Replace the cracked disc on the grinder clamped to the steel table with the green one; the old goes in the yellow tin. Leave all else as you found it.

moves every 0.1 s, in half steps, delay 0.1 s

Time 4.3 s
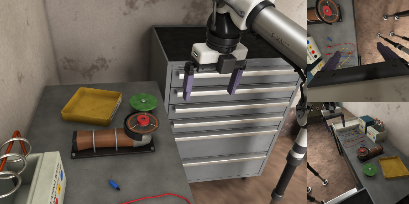C535 R537581380497600504595502530110e590551309

hold
B495500500
B482501500
B466503500
B454504500
B450504500
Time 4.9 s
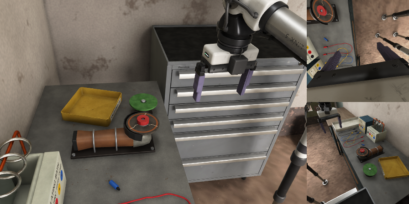C535 R546581381497600504595501530110e596551309

B456503500
B470502499
hold
hold
hold
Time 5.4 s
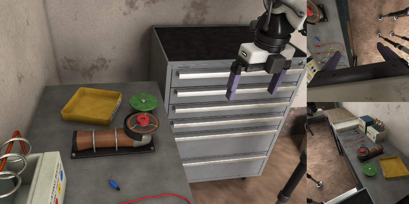C535 R563580382497600504595502530110e615551311

hold
hold
hold
R498500501500502500500
R492502502499508503500
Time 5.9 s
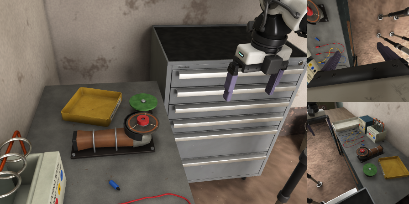C535 R562581382497600504596502530110e614551311

R480506506497518504495
R465512512497532506500
R455516517498544508491
R445518520497554511500
R437520522496558514495
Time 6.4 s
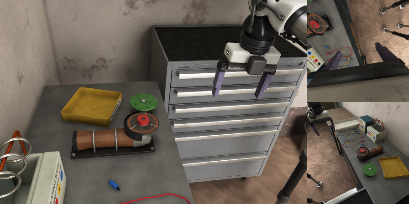C535 R554583385493600503600507504101e607554312

R435522523494560514500
R435522523492562515496
R438520524490562515500
R436520525490560515496
R435520523489560513500
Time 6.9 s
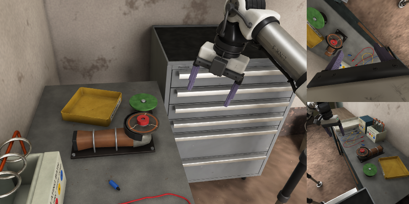C535 R538588391482598503585517450089e592563316

R435520523487562514495
R437520522487562514500
R437520522485560515496
R437520522483558516500
R438520524483558514497
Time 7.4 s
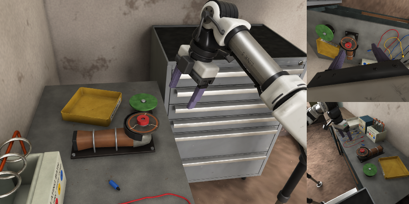C535 R521594398472596504544517412080e582569322

R442518522483556514500
R447516519484550513500
R460512515490536510500
R473508510492524506500
hold
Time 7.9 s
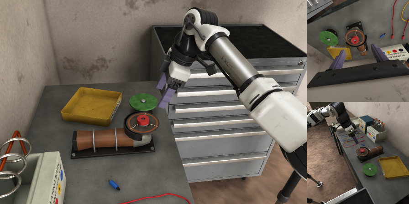C535 R508598403464593505503507400077e575572327

R496500502498504501500
hold
hold
R495510503500506496496
R488520507496514488492
R476536511492526477500
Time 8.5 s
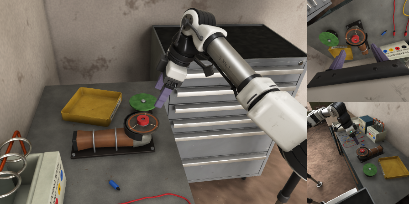C535 R507599403465593506497505400077e574572328

R469548514488536470487
R463560515487544466500
R463566515488546465500
R471568513489540472500
R481568508493532483500
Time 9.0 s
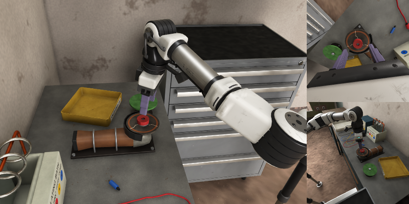C535 R500610407488599504470500405064e564576341

R491556505496522493500
R496540502499512498497
R500522500
hold
hold
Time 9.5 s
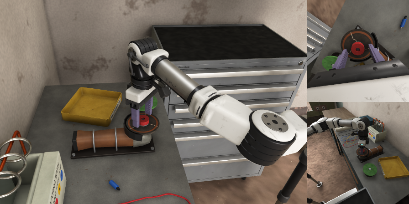C535 R496624408500600500450500413064e560582346

hold
hold
hold
R500500500500506500496
R500502500500512500488
R502506499500518500500
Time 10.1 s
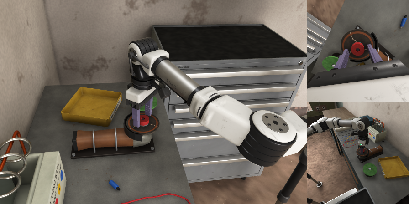C535 R496624408500600500448500415050e560582346

R502508499500520500496
R502506499500518500500
R500504500500514500500
hold
hold
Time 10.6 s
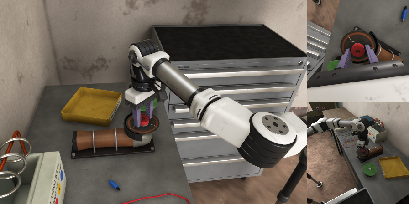C535 R496626408500600500436500423045e560583345

hold
R500500500500500500487
hold
hold
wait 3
R500500500500476500500
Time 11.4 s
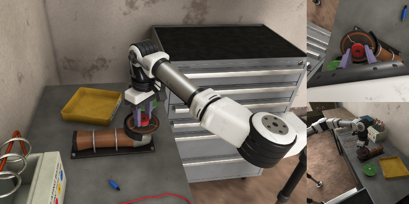C535 R496626408500600500436500423039e560583345

R500500500498432501490
R500500500498398501500
R500500500498386501500
R500500500498384501500e497498504
R500500500498382501500
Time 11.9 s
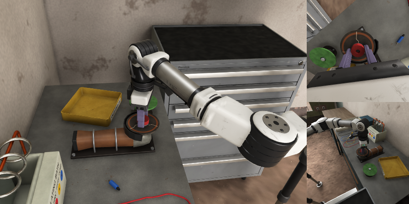C535 R496626408500600501492500400039e560582345

R500500500498382501500
R500500500497384499500
R501500502497384499500
R501500502497384499500
R499500503497384499500
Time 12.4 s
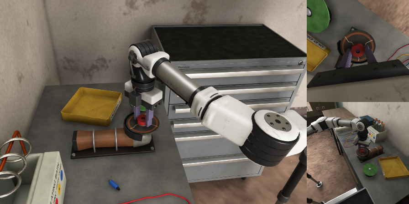C535 R496626408500600501576501435039e561581345

R499500503497384499500
R499500503497384499500
R499500503497384499500e498494505
R498500501497384499500
R496500502497384499500
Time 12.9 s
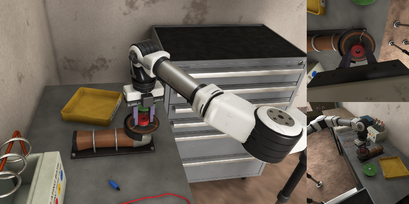C535 R497626408500600501590500543039e561579345

R496500502498384501500
R496500502498382501500
R496500502498382501500
R496500502498384501500
R496500500498384501500
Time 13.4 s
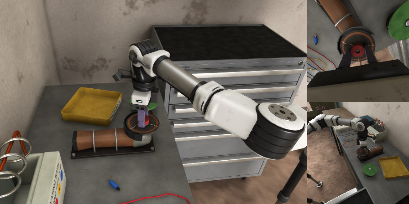C535 R497625408500600501508499600039e562576345

R496500500498384501500
R497500499498384501500e498490505
R497500499496384500500
R497500499496382500500
R497500499497382499500
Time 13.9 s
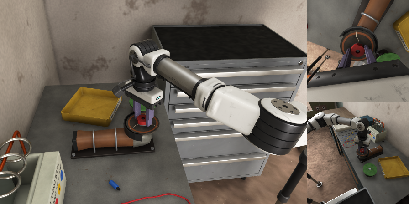C535 R497625408500600501418499558039e562573345

R497500499497384499500
R499500498497384499500
R499500498497402499510
R499500498497438499507
R499500498497474499500
